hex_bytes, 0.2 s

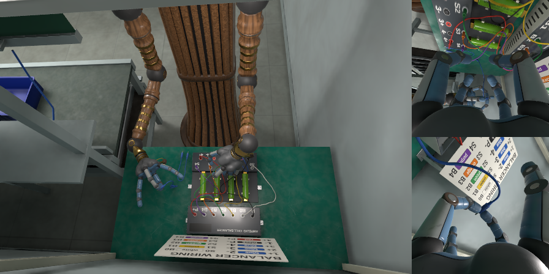R -341 1191 243, 54 0 -84, -7 -100 -5, 5, tips 0 -11 161, 116 0 177, 0 13 161, -118 0 177. L -63 1235 358, -49 86 -11, 75 36 -55, 60, tips 0 40 179, 40 0 179, 0 -40 179, -40 0 179. Base. Camera 1466, -9 92 39, 99 10 0

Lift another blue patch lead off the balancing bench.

7C184073D800800800FFF800800800800800800800800800800800800800800800800800800B15800800800800800800800800800800800800800800800
